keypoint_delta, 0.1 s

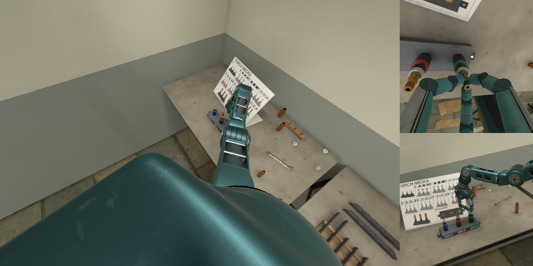R 194 683 502, 4 97 -25, 15 -26 -95, 11, tips 0 -13 152, 12 7 152, -12 7 153. Base. Camera 817, 0 85 53, 100 0 0

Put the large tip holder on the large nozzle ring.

R487500493511501512543499516t500498500i501501500m498501500 B500500500
